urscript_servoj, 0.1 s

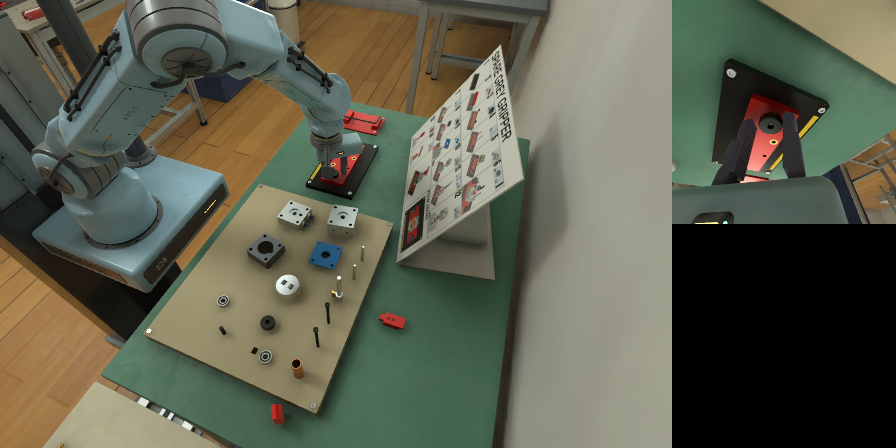R joints -2 46 48 113 -63 52 -62, 439 277 19, 0 0 -100, -79 -61 0, 32. Torso joints 521. Base. Camera 712 -303 602, -26 58 -77, 92 38 -2
servoj([-0.0401, 0.7957, 0.8363, 1.9685, -1.0911, 0.9063, -1.0844])
rq_move(141)
set_torso([0.521])
set_base([0.000, 0.000, 0.0000])

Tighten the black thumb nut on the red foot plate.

servoj([0.0057, 0.8319, 0.8964, 1.9644, -1.1637, 0.9540, -1.4842])
set_torso([0.523])
